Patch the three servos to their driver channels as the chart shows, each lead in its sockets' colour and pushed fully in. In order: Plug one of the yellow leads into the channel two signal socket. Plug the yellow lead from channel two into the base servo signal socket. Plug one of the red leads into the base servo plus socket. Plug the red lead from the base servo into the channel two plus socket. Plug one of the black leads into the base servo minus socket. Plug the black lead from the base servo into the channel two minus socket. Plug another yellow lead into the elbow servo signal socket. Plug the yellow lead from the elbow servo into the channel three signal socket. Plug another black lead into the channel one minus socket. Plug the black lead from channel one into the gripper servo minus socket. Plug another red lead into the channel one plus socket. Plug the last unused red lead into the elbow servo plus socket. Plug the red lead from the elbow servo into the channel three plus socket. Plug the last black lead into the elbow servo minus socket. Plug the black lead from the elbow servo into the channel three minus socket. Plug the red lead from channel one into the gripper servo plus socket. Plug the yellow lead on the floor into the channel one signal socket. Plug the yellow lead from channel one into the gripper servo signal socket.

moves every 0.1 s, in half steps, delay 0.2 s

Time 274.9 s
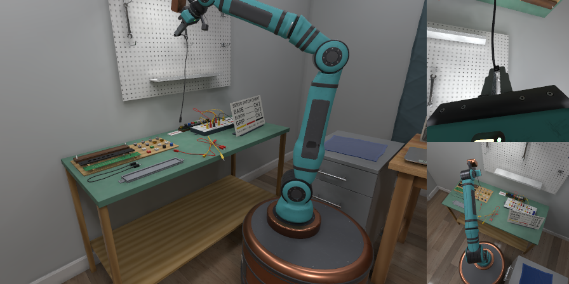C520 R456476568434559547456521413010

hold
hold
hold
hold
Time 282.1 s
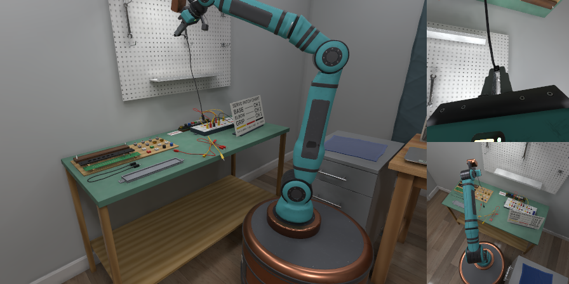C520 R456476568434559547456521413010

R503492501495500507500
R501488506490500512500
R497492515483502518500
R493502524474504523500
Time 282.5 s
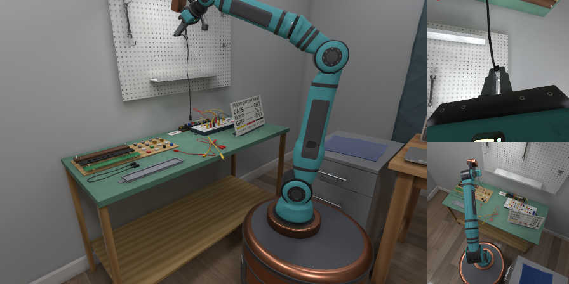C520 R456475568433558546456518412010

R487514532469506526500
R486522537464508531500
R486526537463508532500
R487530537461510532500
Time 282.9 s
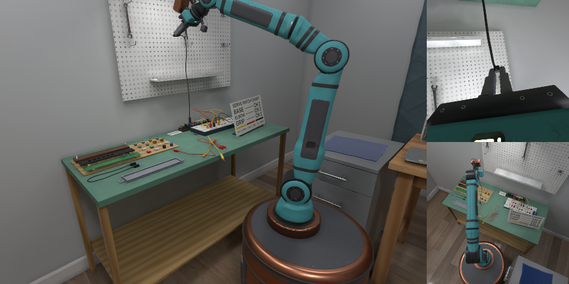C520 R454477572426555539452498412010

R487530538460510531500
R487532536460512531500
R487532536461512529500
R488532534462512529500
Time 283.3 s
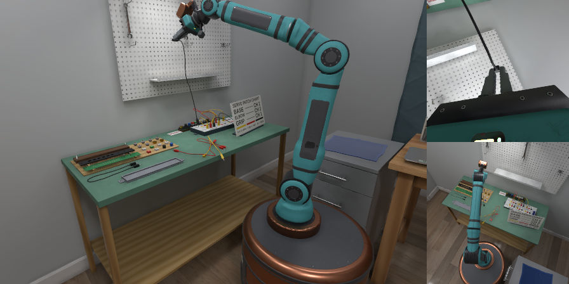C520 R452482579419550531450470418010

R489532534461512528500
R488534535460514530500
R488534535460514531500
R488534534461514529500
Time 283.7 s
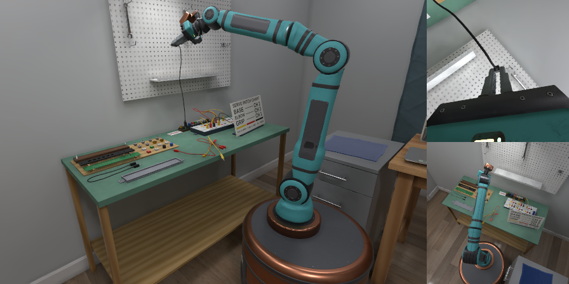C520 R449488584414543527452446431010

R488534534461516528500
R489534534460516527500
R489534533461516528500
R490536533460518528500
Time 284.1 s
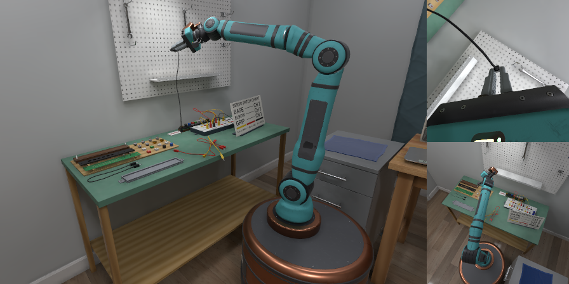C520 R447494590410534525457425449010

R491536534461518526500
R492538534461518526500
R493538533461518524500
R494538534461520525500
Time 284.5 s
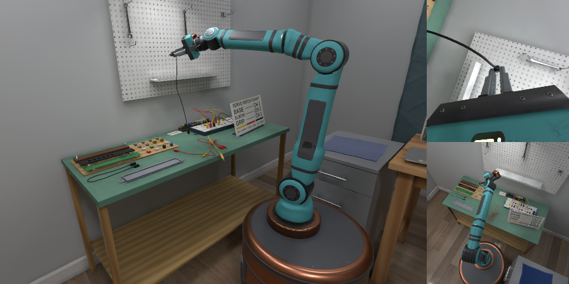C520 R445500595408527527466411471010

R495538533460522524500
R497540532460522525500
R500540532460522524500
R499542532460522523500
